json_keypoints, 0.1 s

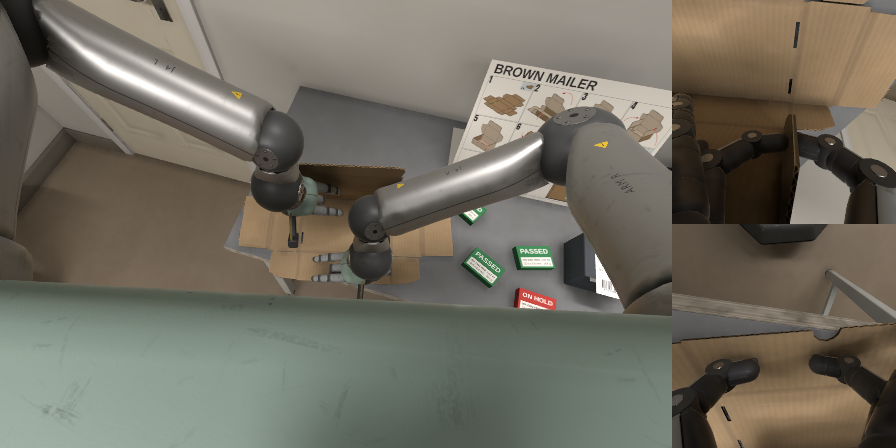R 326 -40 4, 17 2 -98, -1 100 2, 40, tips 0 -29 129, 23 103 129, 0 28 131, -23 103 129. L 441 98 136, 39 -2 -92, 0 100 -2, 0, tips 0 15 129, 23 -84 143, 0 -3 130, -23 -79 145. Base. Head 3 66. Camera 113 4 747, 41 2 -91, 5 -100 0
{"right": {"points": [305.5, -42.2, 122.1, 326.7, -69.6, 3.4, 326.1, -9.8, 4.5], "thumb": [0.0, -29.4, 128.8], "index": [23.0, 103.0, 128.8], "middle": [0.0, 28.1, 130.7], "ring": [-23.0, 102.9, 128.7]}, "left": {"points": [393.4, 99.8, 245.9, 440.5, 108.0, 135.4, 440.6, 87.7, 135.7], "thumb": [0.0, 14.6, 129.0], "index": [23.0, -84.5, 142.9], "middle": [0.0, -3.3, 129.9], "ring": [-23.0, -79.3, 144.9]}, "base": [0.0, 0.0, 0.000], "head": [0.054, 1.144]}

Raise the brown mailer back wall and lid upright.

{"right": {"points": [305.9, -44.0, 113.3, 327.0, -70.8, -5.7, 326.5, -10.4, -4.0], "thumb": [0.0, -31.4, 132.8], "index": [23.0, 102.7, 128.6], "middle": [0.0, 26.9, 131.3], "ring": [-23.0, 102.5, 129.2]}, "left": {"points": [404.3, 100.7, 251.9, 449.4, 109.4, 140.5, 449.5, 87.7, 141.0], "thumb": [0.0, 15.6, 129.0], "index": [23.0, -83.5, 142.9], "middle": [0.0, -3.8, 129.5], "ring": [-23.0, -79.4, 145.1]}, "base": [0.0, -0.2, 0.000], "head": [0.052, 1.141]}
